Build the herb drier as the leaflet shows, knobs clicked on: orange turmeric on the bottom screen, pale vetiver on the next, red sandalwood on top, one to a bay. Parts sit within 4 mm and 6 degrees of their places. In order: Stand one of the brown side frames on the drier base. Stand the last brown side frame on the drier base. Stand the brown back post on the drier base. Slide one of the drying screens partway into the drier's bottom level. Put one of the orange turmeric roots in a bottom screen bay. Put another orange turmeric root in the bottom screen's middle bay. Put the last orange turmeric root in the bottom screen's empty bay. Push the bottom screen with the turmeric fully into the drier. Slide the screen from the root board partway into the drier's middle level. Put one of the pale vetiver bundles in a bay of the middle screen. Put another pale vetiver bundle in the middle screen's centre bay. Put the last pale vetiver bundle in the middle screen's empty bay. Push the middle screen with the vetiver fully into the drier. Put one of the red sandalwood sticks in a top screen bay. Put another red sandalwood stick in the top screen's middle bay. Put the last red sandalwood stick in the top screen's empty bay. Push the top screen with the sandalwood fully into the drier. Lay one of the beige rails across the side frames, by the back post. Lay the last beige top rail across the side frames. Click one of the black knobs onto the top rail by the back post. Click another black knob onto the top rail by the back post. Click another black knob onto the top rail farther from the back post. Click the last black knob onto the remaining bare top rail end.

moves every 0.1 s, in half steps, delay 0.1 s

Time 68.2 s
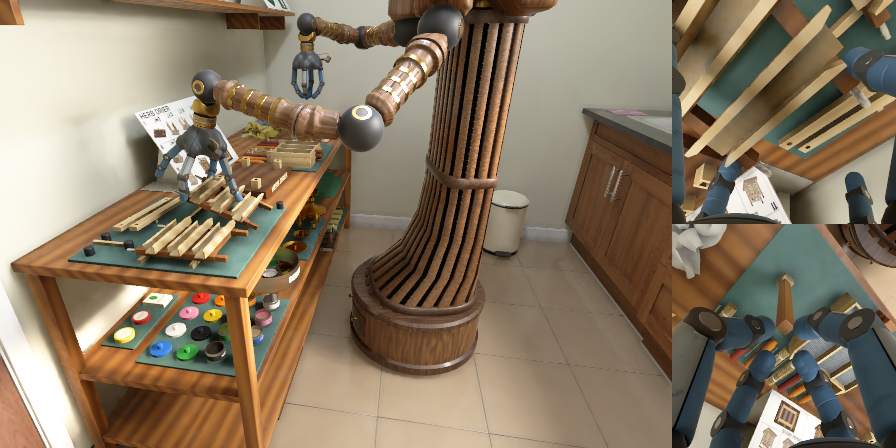C526 R473562708499600500483500401032t500474679i525500679m500526679r475500679e539505788 L405597517472596504483499401139t500579679i625500674m500421679r383500676e519549482

L550436492506500529500
L557434490505500519500
L563434489
L568438490499500498500
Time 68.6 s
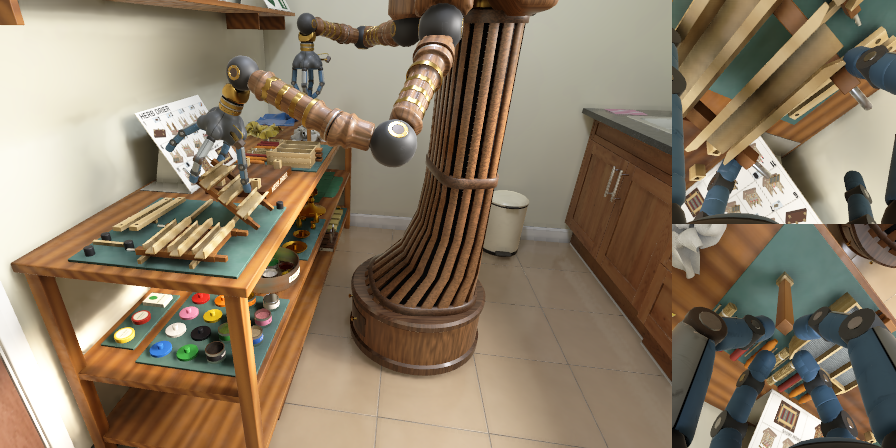C526 R472562708499600500483500401032t500474679i525500679m500526679r475500679e539505788 L415583515454589507484500401139t500580679i624500674m501421679r384500677e538557476

L572446488497502490500e519470472
L573454488497502480500e504458470
L572460488496500470500e486444471
L570468489496500464500e477414463
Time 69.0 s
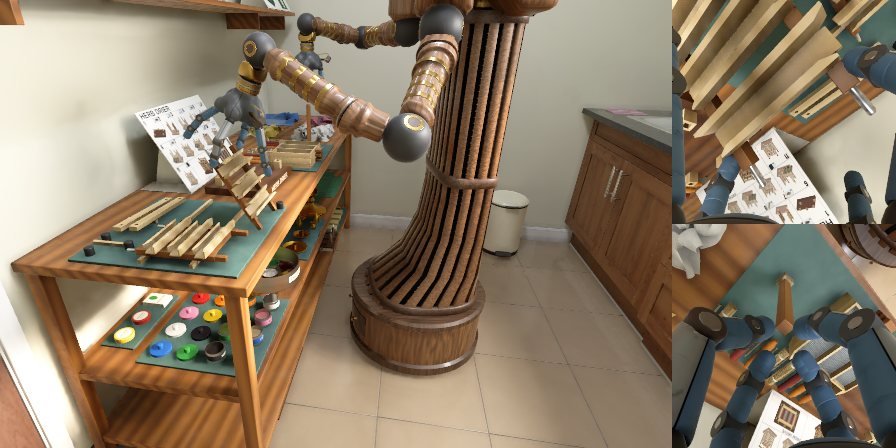C526 R473562708499600500483500401032t500474679i525500679m500526679r475500679e539505788 L431572513462593505484499401139t500580679i624500674m501421679r384500677e544552470

L568476490495502460500e479390456
L568482490493502460500t500464494m499550489e482386459
L564488491494500464500e485388467
L556494491495500468500e489400474
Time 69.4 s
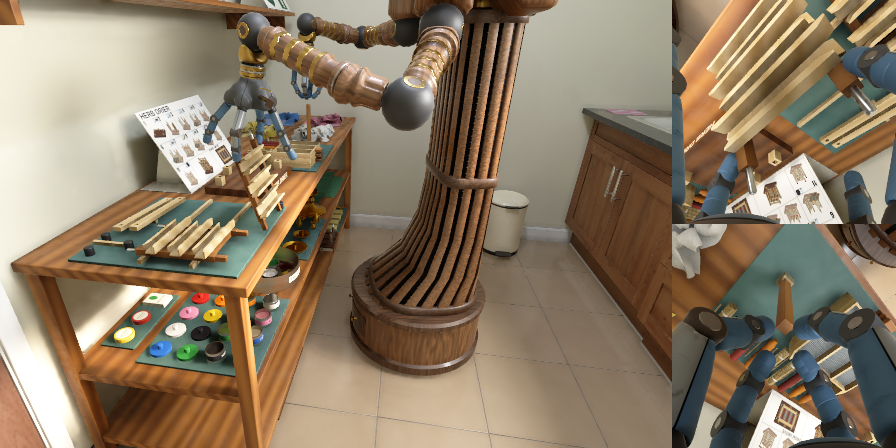C526 R472562708499600500483500401032t500474679i525500679m500526679r475500679e538505788 L446568511488599501483499401139t500580679i624500674m500421679r384500677e542532462

L541496491497500476500e488428487
L526498495498500484500e488456495
L512498499500500492500e493464496
L504494501e491468498
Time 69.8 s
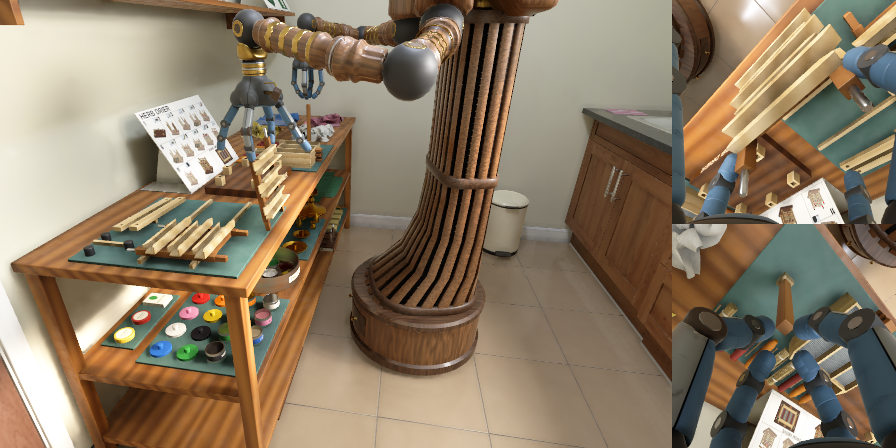C526 R472562708499600500483500401032t500474679i525500679m500526679r475500679e539505788 L454568509503600499484499401139t500580679i624500674m499421679r384500677e541516458

L502484506500504500500e491466498
L499472513500506500500e485454500
L498458521500510500500e480430501
L496448532502514499500e474434505
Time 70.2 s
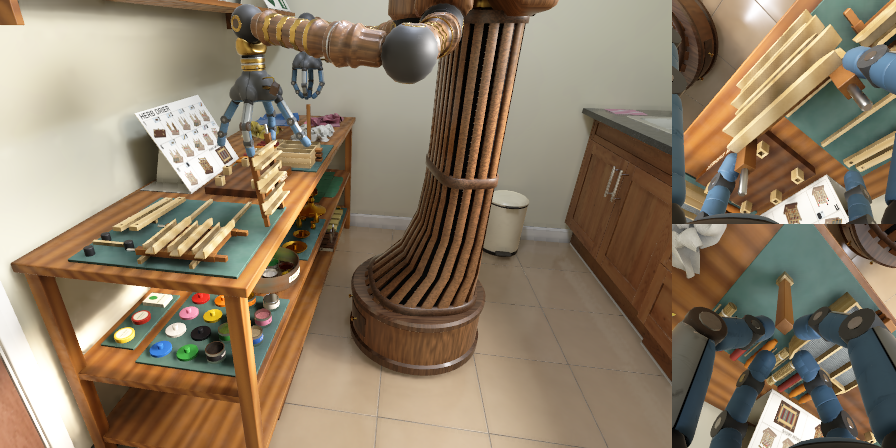C526 R472562708499600500483500401032t500474679i525500679m500526679r475500679e539505788 L454564511504600499481499402138t500579679i624500674m500421679r384500677e540507457

L492446546502518499500e464452512
L491450557502522499500
L487456566502528501500
L486470570502532501500
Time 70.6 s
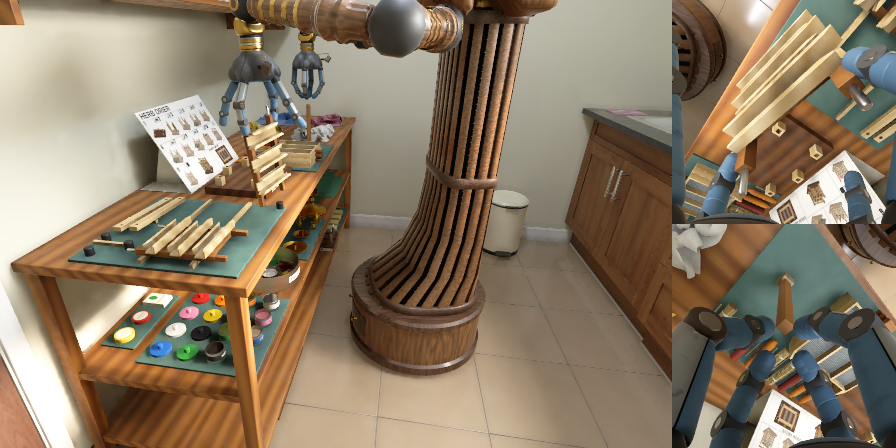C526 R472562708499600500483500401032t500474679i525500679m500526679r475500679e539505788 L452553522503600499466500406138t500579679i624500674m500422679r384500677e533496459

L486480577502532501500e442488531
L487488580502532499500
L485492581502534501500
L483496581502536501500
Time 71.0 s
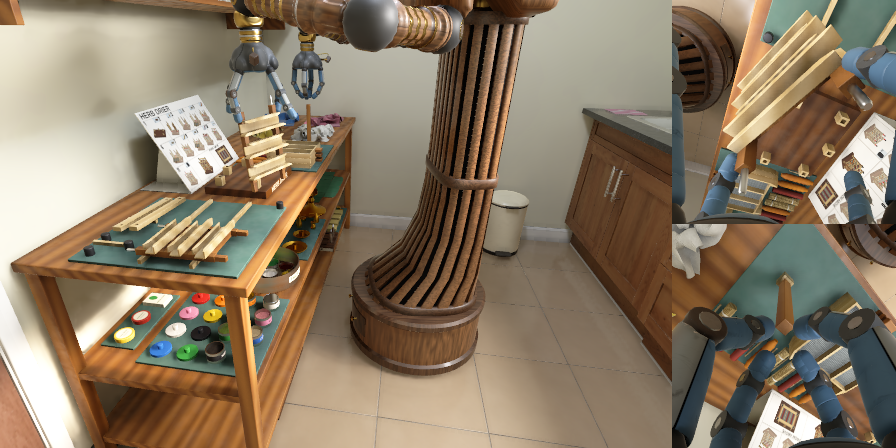C526 R472562708499600500483500401032t500474679i525500679m500526679r475500679e538505788 L448550539503600499443501418137t500579679i624500674m500422679r384500677e521494465

L485498581502536501500e438498544
L485498581502534501500
L485496579502534501500
L485498579502534501500
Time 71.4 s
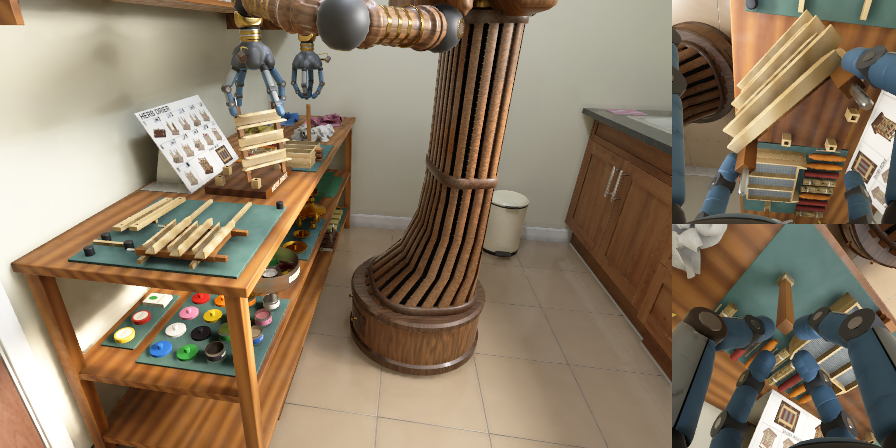C526 R472562708499600500483500401032t500474679i525500679m500526679r475500679e539505788 L444550557502600500423502437137t500579679i624500674m500422679r384500677e508494474

L485498579501534502500e444496553
L487498580501534502500e447492554
L487496580503534503500e448500558
L485496579503534503500e450504560
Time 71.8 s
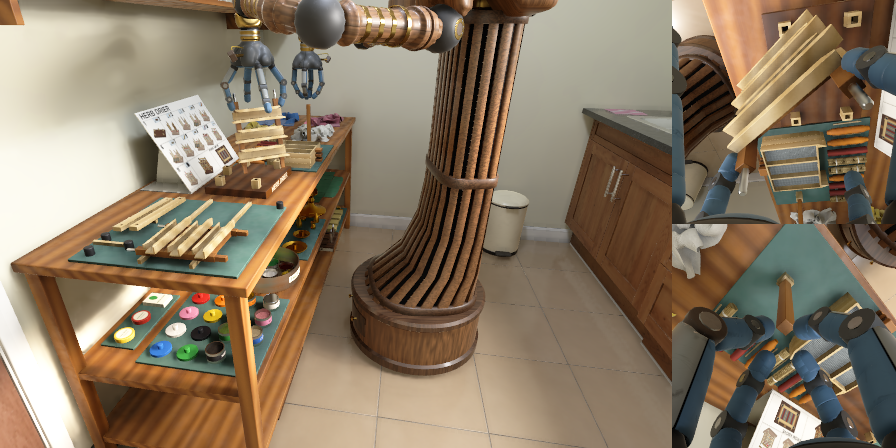C526 R472562708499600500483500401032t500474679i525500679m500526679r475500679e539505788 L440550575502600500409501459136t500578679i623500674m500422679r384500677e496493486

L485498579502534501500e453500561
L486498578502534501500
L486496578502534501500
L486498577503534503500
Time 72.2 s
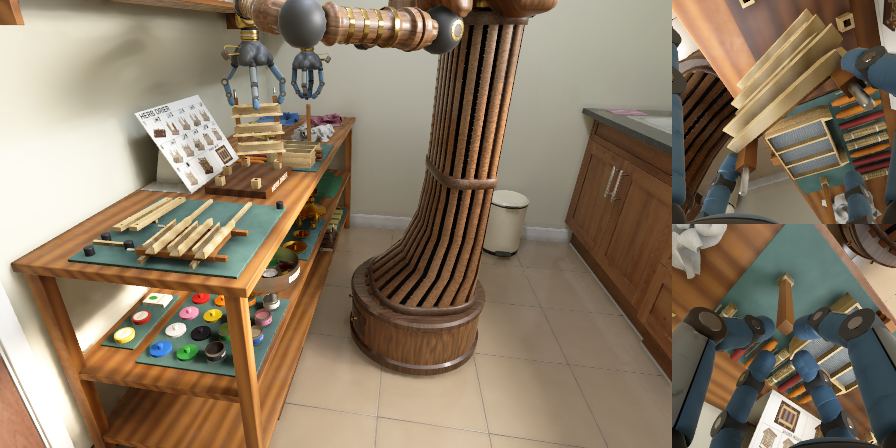C526 R472562708499600500483500401032t500474679i525500679m500526679r475500679e539505788 L436550593501600501401501485136t500578679i623500674m500423679r384500677e486494499

L487502572503532503500e464502564
L487504566502530501500e470500556
L489504557502526501500e475502553
L493506543502520501500
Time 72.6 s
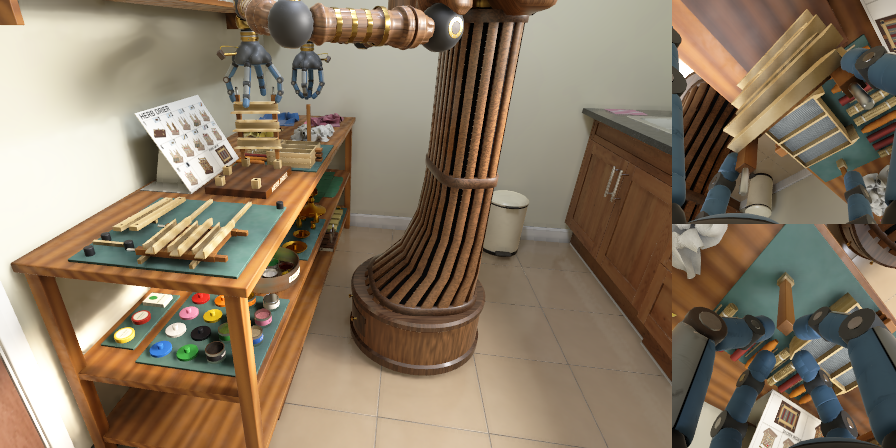C526 R472561708499600500483500401032t500474679i525500679m500526679r475500679e539505788 L433551609501600502400501510135t500578679i623500674m500423679r384500677e478494513

L495504528501512502500
L497496518501508504500
L500500508
L502498501
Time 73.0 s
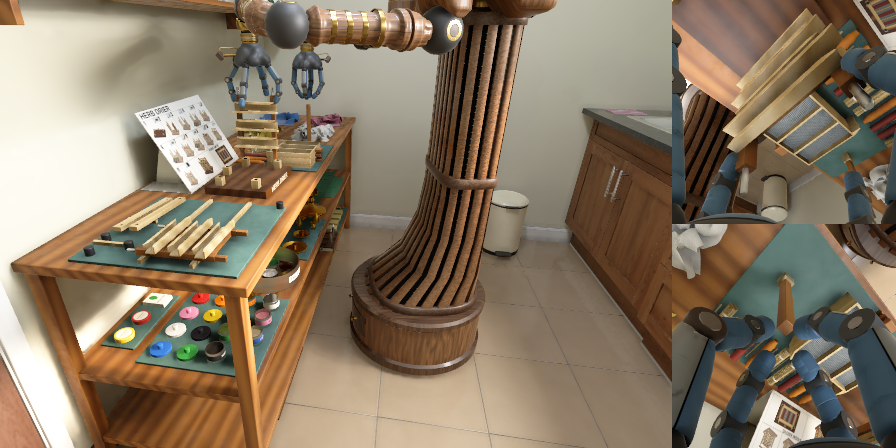C526 R472562708499600500483500401032t500474679i525500679m500526679r475500679e538505788 L431552616500600503402500519135t500578679i623500674m500423679r384500677e475495519

L504498499500500500500
hold
hold
L501496498
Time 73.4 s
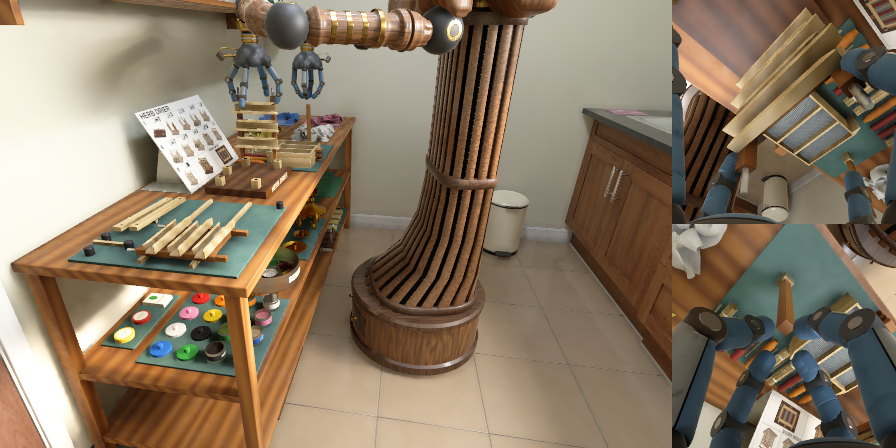C526 R472562708499600500483500401032t500474679i525500679m500526679r475500679e538505788 L431552616500600503402500519135t500578679i623500674m500423679r384500677e475495520

hold
hold
L504498499502500499500
L504500499504500501500
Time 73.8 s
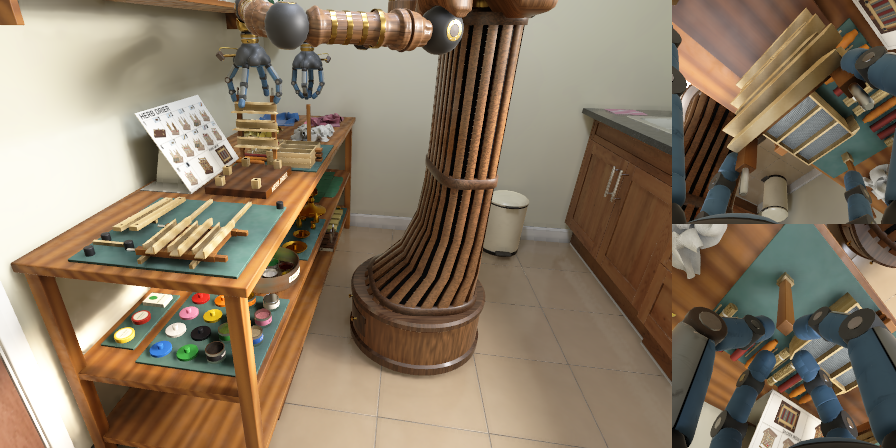C526 R472562708499600500483500401032t500474679i525500679m500526679r475500679e538505788 L431552616501600503402500519135t500578679i623500674m500423679r384500677e475495520

L504502499506500500500
L504502499506500500500
L504504499506500500500
L504502499506500500500
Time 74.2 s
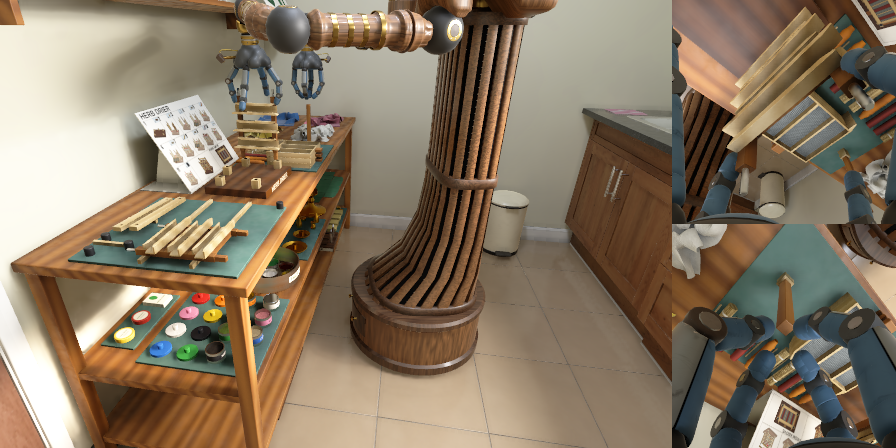C526 R472562708499600500483500401032t500474679i525500679m500526679r475500679e538505788 L432553616500600507402499519135t500578679i623500674m500423679r384500677e475497518

L504500499
L503500497502500499500
L503500497502500499500
hold
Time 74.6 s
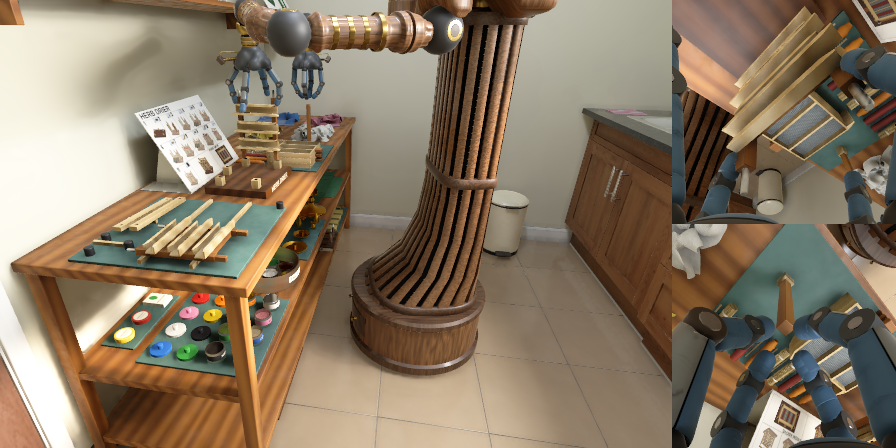C526 R472562708499600500483500401032t500474679i525500679m500526679r475500679e539505788 L432554616501600510402499519135t500578679i623500675m500423679r384500677e476499516

hold
hold
L504496499
L504496501
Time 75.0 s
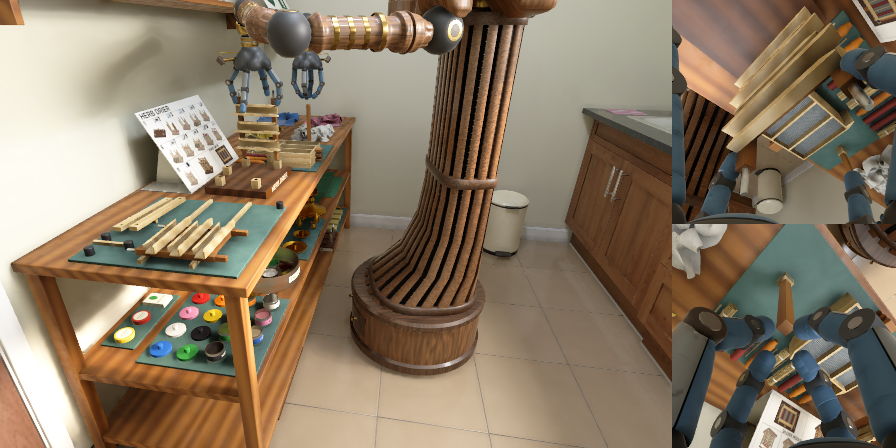C526 R472562708499600500483500401032t500474679i525500679m500526679r475500679e539505788 L432554616501599510402499519134t500577679i623500675m500424679r384500677e476499516

hold
L502498501
L502498501
L502498501
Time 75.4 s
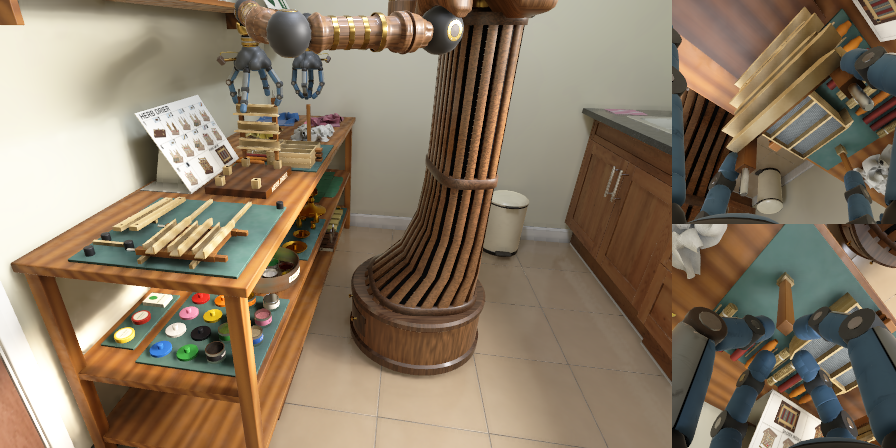C526 R472562708499600500483500401032t500474679i525500679m500526679r475500679e538505788 L432554617501599510402499519134t500577679i623500675m500424679r384500677e476499517

L502496501
hold
hold
hold
hold
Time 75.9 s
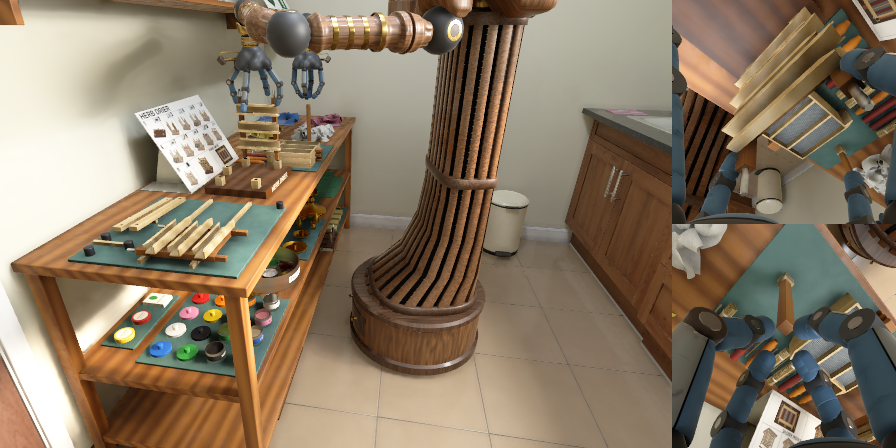C526 R472562708499600500483500401032t500474679i525500679m500526679r475500679e538505788 L432554618501599510402499519133t500577679i623500675m500424679r384500677e476499517

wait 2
L503498497
L503500497
L503500497
L503502497
L501502498
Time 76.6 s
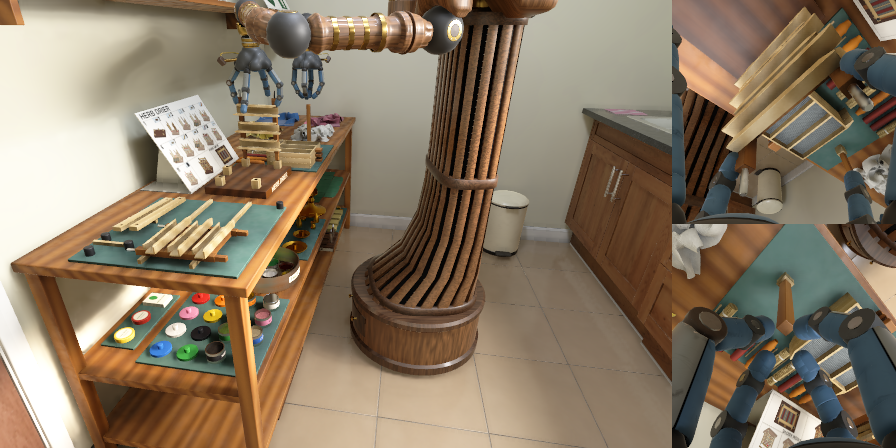C526 R472562708499600500483500401032t500474679i525500679m500526679r475500679e538505788 L432555618501599510402499519133t500577679i623500675m500424679r384500677e476500517

L501504498
L501504498
L501504496
L500504494
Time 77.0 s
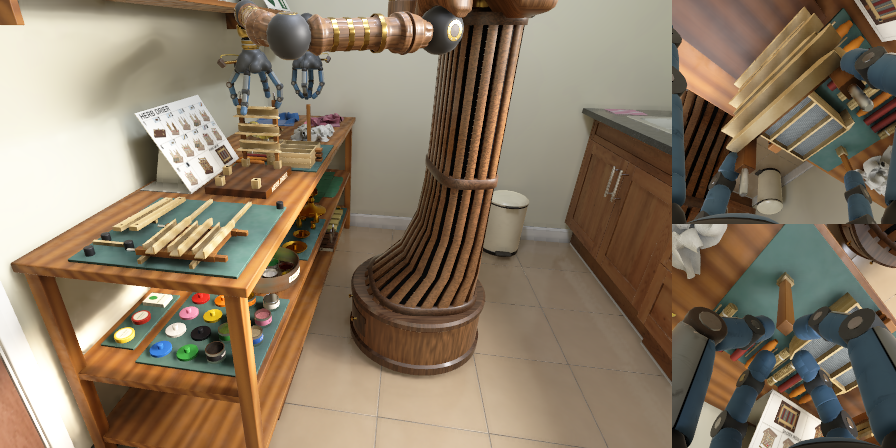C526 R472562708499600500483500401032t500474679i525500679m500526679r475500679e538505788 L432556618501599510402499519134t500578679i623500675m500424679r384500677e476501517

L502506493
L502506493
L502506493
L502506493
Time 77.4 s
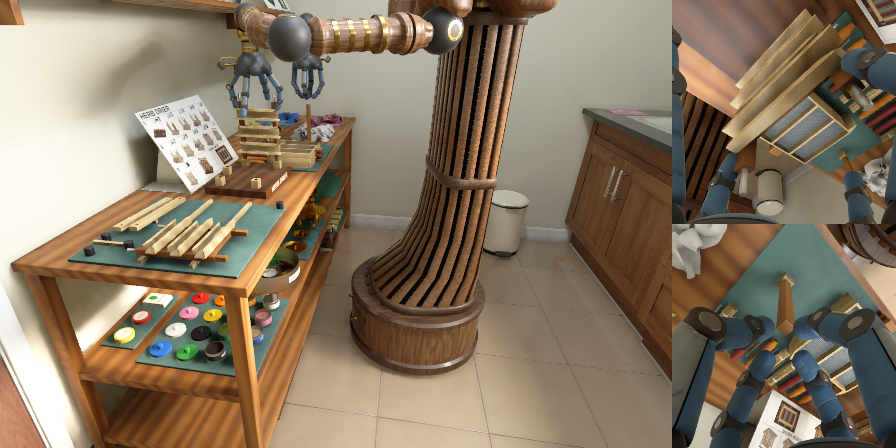C526 R472562708499600500483500401032t500474679i525500679m500526679r475500679e538505788 L432558616501599510402499519136t500578679i623500675m500423679r384500677e476502516

L503506495
L501506498
L501506498
L503508497e500500500
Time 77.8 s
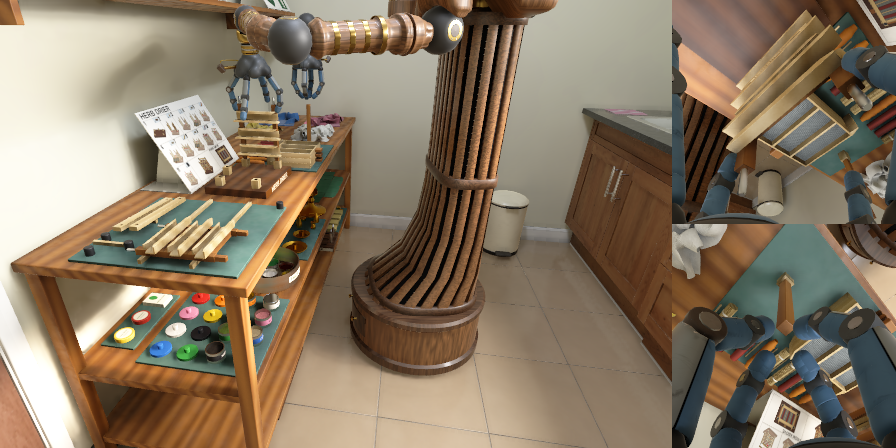C526 R472562708499600500483500401032t500474679i525500679m500526679r475500679e539505788 L432560616501599510402499519137t500579679i623500675m500422679r384500677e477503516

L503508497
L501506498
hold
hold
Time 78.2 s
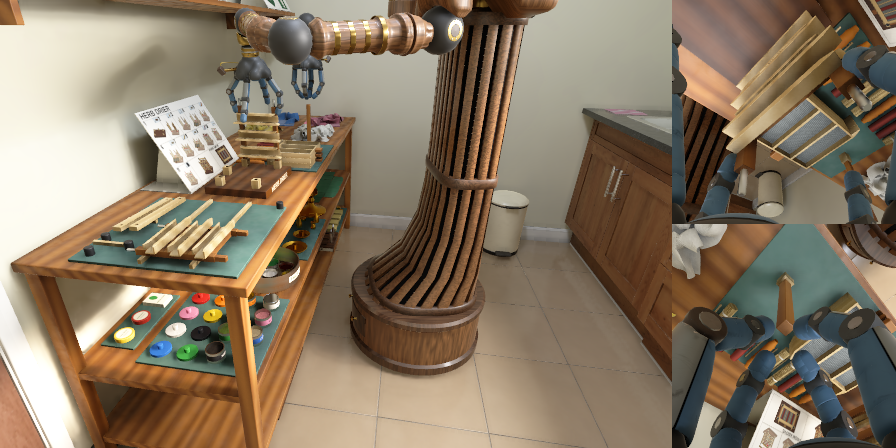C526 R473562708499600500483500401032t500474679i525500679m500526679r475500679e538505788 L432562616501599510402499519138t500579679i623500675m500421678r384500677e477503515

L501498498
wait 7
Lt500469496m500548491
Lt500484499i503500498m500524499
Lt500499500i501500500m500500501
Lt500501500m500499500
Lt500501500m500499500
Lt500502500m500499500
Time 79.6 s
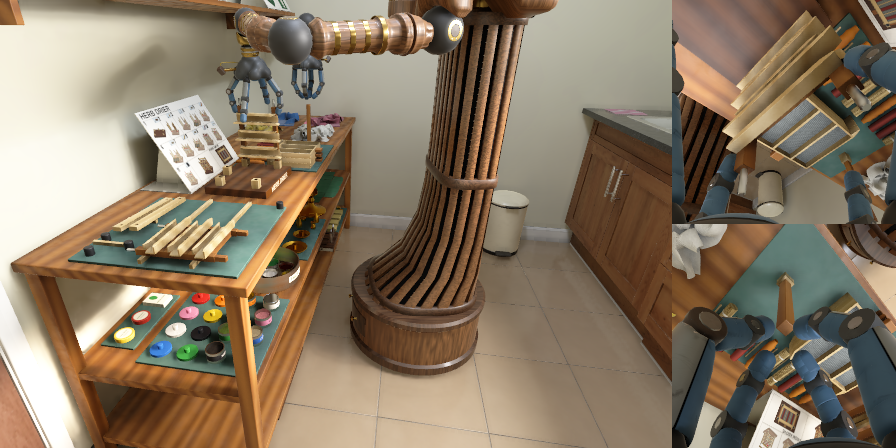C526 R472562708499600500483500401032t500474679i525500679m500526679r475500679e538505788 L431562616501599510402499519143t500581679i623500675m500419679r384500677e477503515

Lt500504500i503500498m500497500r496500498
L504490499t500504500i504500498m500496500r495500497
L504478499t500502500r495500498
L504456499t500503500i511500493m500495500r487500493
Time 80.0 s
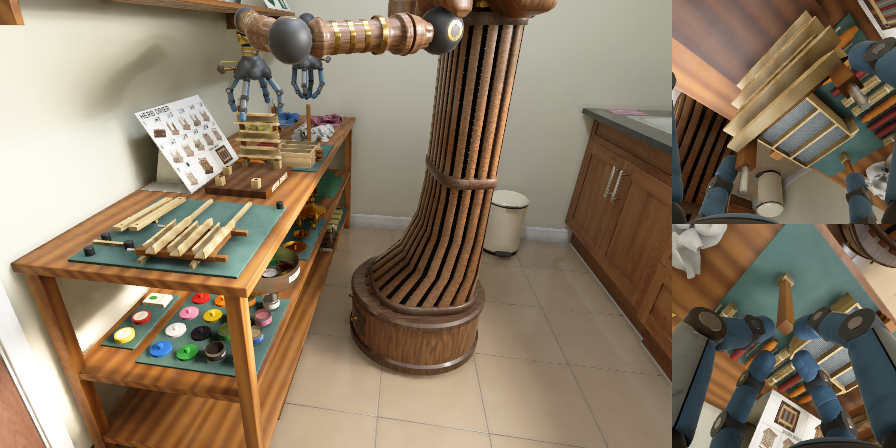C526 R472562708499600500483500401032t500474679i525500679m500526679r475500679e538505788 L432561616501599510402499519150t500585679i627500672m500416679r381500675e477503515

L503432497t500503500i512500491r485500491
Re496502499 L499432473500492500500t500502500i511500492r484500489e505464488
L495452437499480498500i513500490r486500490e517474464
L491474407501472496500i511500491e530492442
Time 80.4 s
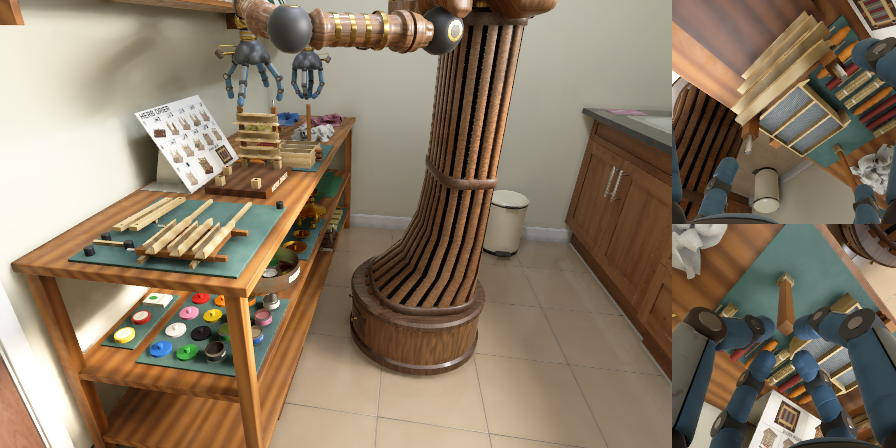C526 R472562708499600500483500401032t500474679i525500679m500526679r475500679e538505788 L431548612500600510401499515157t500588679i635500667m500412679r365500665e477497514

L490490395501470496500r494500496e534502437
L489500393499468496500t500501500r495500496e539502437
L490500397499468496500i503500497e541502439
L490498397499468496500e539504446
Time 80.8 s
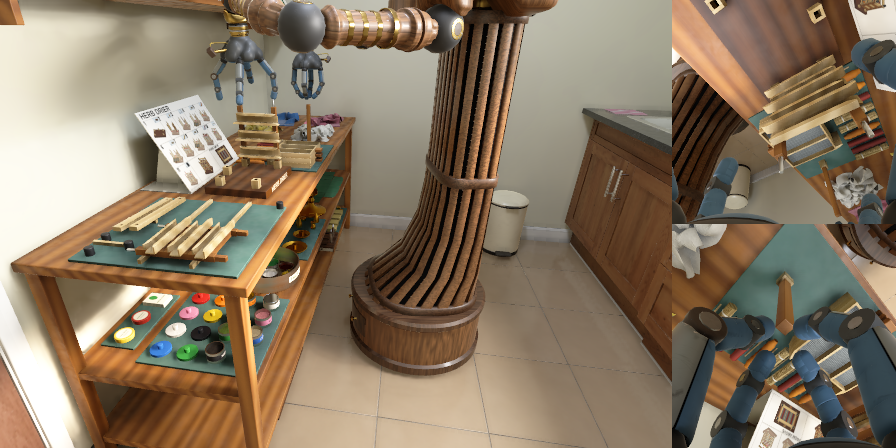C526 R472562708499600500483500401032t500474679i525500679m500526679r475500679e539505788 L428546590501599510400502491157t500588679i645500659m500412679r356500659e485496500

L490496397499468496500e541502447
L491500394499468496500i503500497e540502451
L490504395499468496500e540502456
L486508396499468496500e537506461
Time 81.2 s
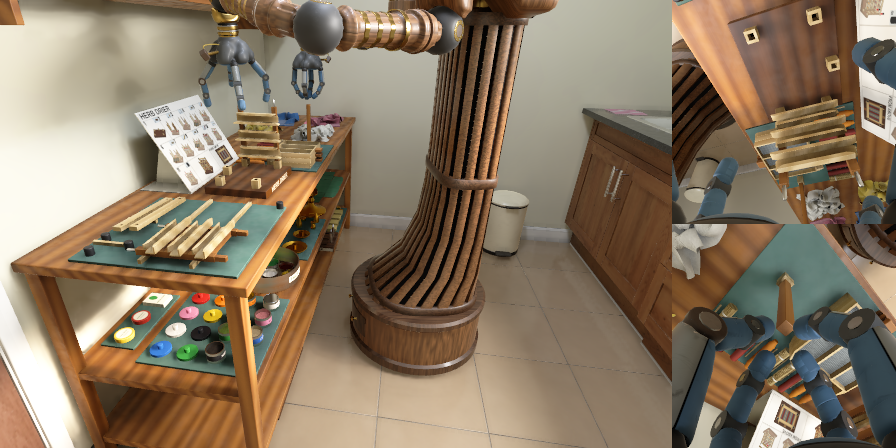C526 R473562708499600500483500401032t500474679i525500679m500526679r475500679e539505788 L426546567501599511406504466157t500589679i643500660m500412679r354500657e495496487

L484516399497468497500e534508466
L483526401496470499500e528510474
L478534406496472499500e523514479
L477542409496472499500e517516485
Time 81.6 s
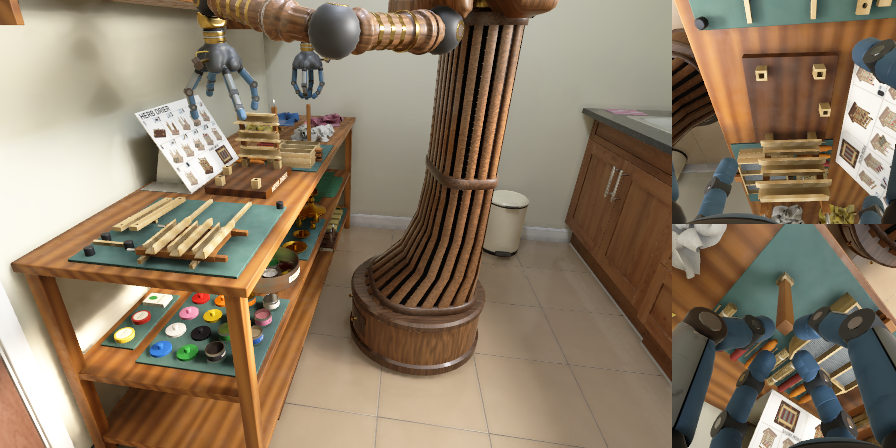C526 R472562708499600500483500401032t500474679i525500679m500526679r475500679e539505788 L421551545501600509417506445157t500589679i643500660m500412679r354500657e504498478

L477544411496472499500e515518487
L475546411496472499500e512518490
L475546411496474499500e505520496
L476548413496474499500e502522499
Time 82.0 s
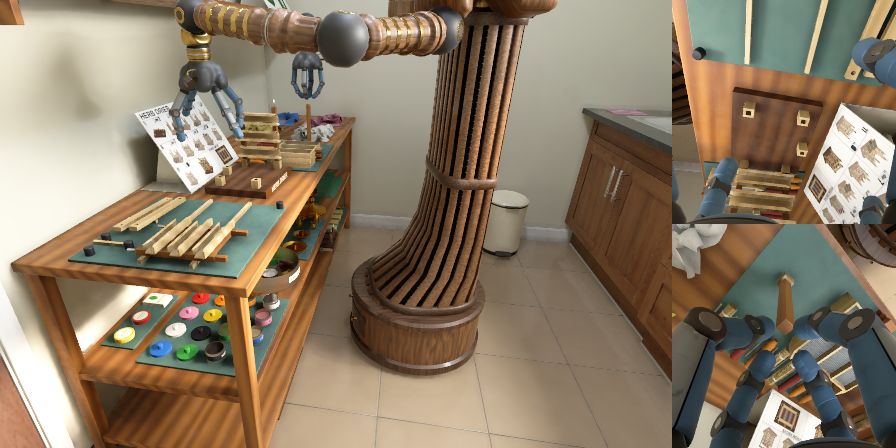C526 R472562708499600500483500401032t500474679i525500679m500526679r475500679e539505788 L415561525501600507431506428157t500589679i643500660m500412679r354500657e508502474

L476546413494474500500e502512499
L476548413494472500500
L474544414496472499500
L474544414496474499500
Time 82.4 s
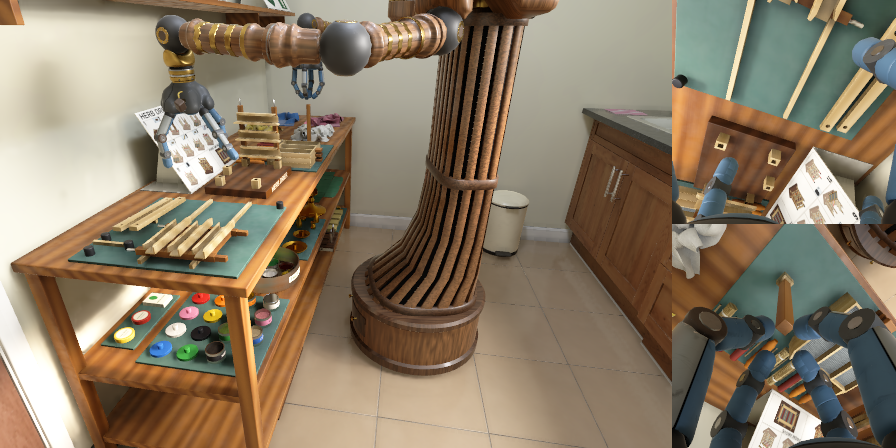C526 R472562708499600500483500401032t500474679i525500679m500526679r475500679e539506788 L410572505502600505447505415157t500589679i643500660m500412679r354500657e509506474

L476546413494474500500e485514514
L476548413494474500500e480510518
L474546414494474500500
L476542420494474500500
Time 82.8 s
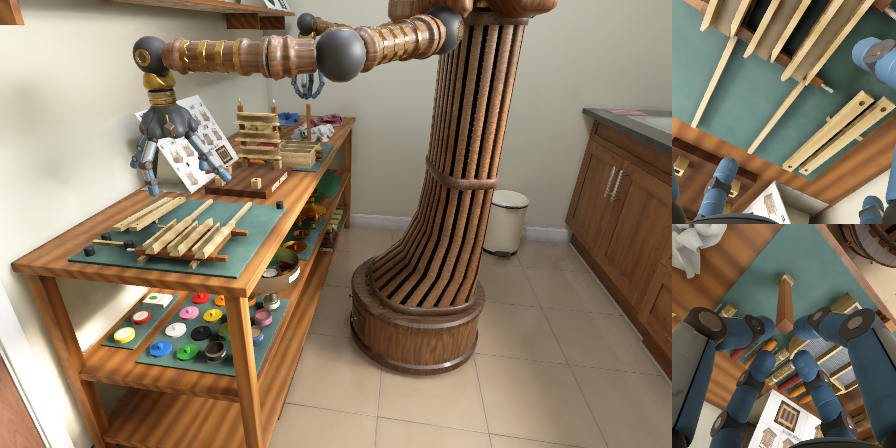C526 R473562708499600500483500401032t500474679i525500679m500526679r475500679e539505788 L404583485503600502466503406157t500589679i643500660m500412679r354500657e507509476

L478538427494476502500
L482532441494482502500
L487520460496488501500
L494508479496494501500
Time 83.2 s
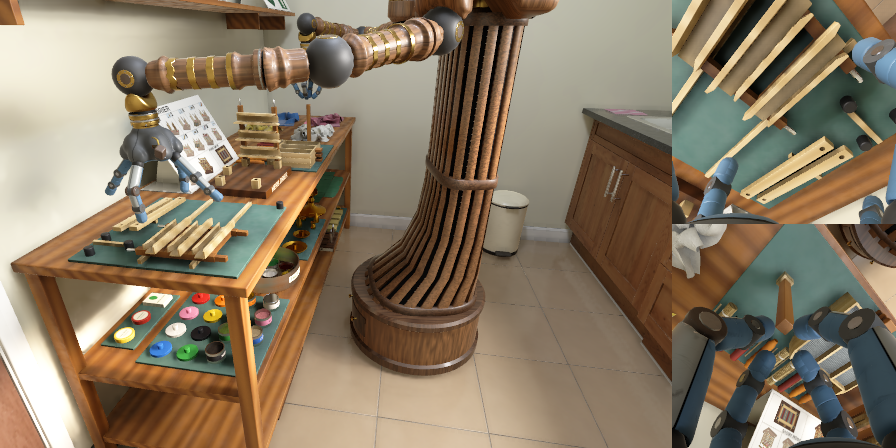C526 R472562708499600500483500401032t500474679i525500679m500526679r475500679e539505788 L399592470504600501481501402157t500589679i643500660m500412679r354500657e501513482

hold
L501498502
hold
hold
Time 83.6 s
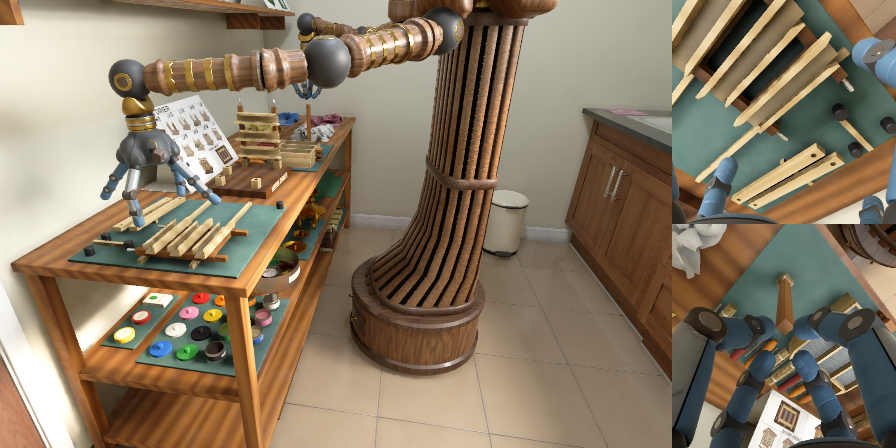C526 R473562708499600500483500401032t500474679i525500679m500526679r475500679e539505788 L398592468504600499483500401157t500589679i643500660m500412679r354500657e499513484

hold
hold
L501496504
hold
hold
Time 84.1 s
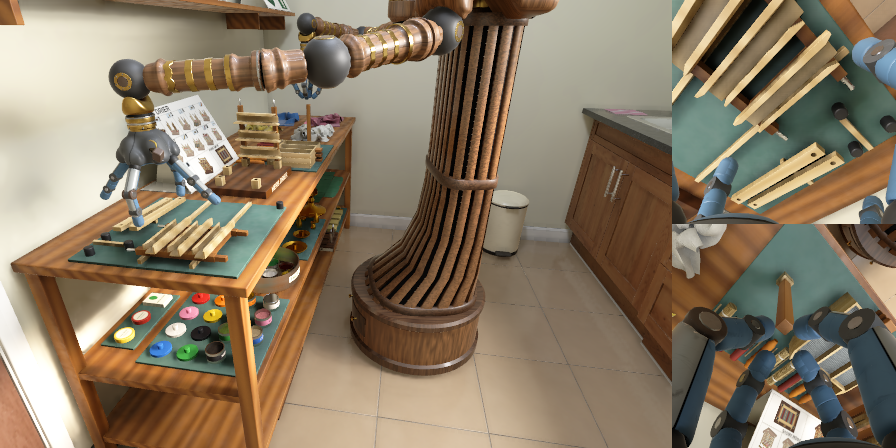C526 R472562708499600500483500401032t500474679i525500679m500526679r475500679e539505788 L398592469504600499483500401157t500589679i643500660m500412679r354500657e499513484

L502500501
L497512503
L488528503e471510537
L479548506500498500500e454516558
L473562507500498500500e441522579
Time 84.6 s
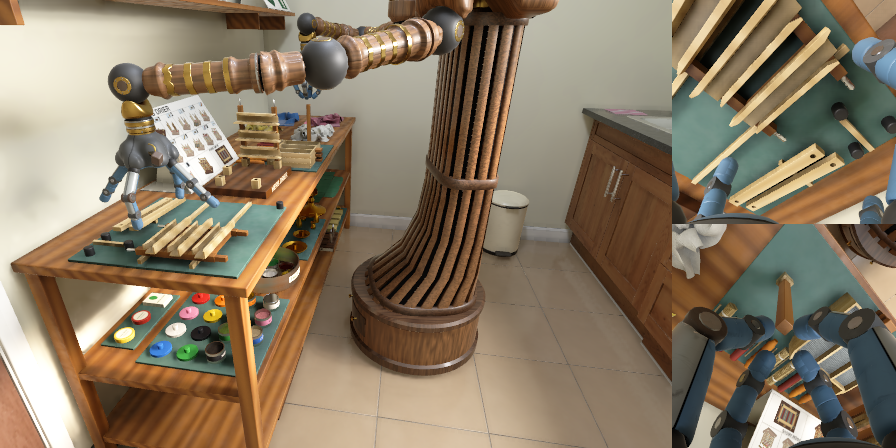C526 R473562708499600500483500401032t500474679i525500679m500526679r475500679e539505788 L396595469504600499483500401157t500589679i643500660m500412679r354500657e497514487

L477566508
L485558506
L494546502
L503536503
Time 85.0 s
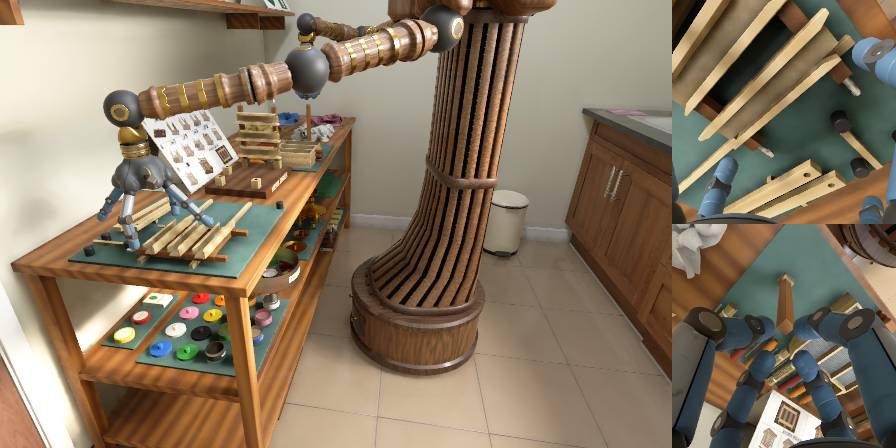C526 R472562708499600500483500401032t500474679i525500679m500526679r475500679e539505788 L391609470504600500484501401157t500589679i643500660m500412679r354500657e486519502

L509522504
L507508502
L504500501i501500498
hold
